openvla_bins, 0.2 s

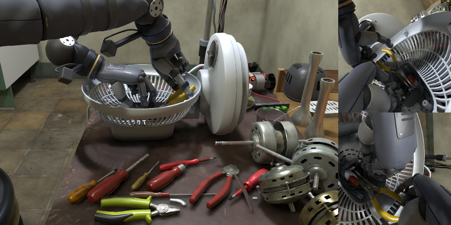R 31 -51 749, 58 78 23, -23 -11 97, 41, tips 15 9 124, 15 85 125, 6 44 74, -10 40 65, -21 39 59. L -63 -7 777, 37 80 47, -93 33 16, 0, tips 14 -39 123, 23 -48 125, 6 -57 125, -10 -41 60, -22 -40 54. Camera 396, 2 -89 -45

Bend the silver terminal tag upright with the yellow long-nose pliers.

129 128 129 129 126 128 106 128 128 128 128 127 129 128 128 128 128 128 128 128 128 128 128 128 128 128 128 128 0 128 128 128 128 128 128 128 128 128 128 128 128 128 128 128
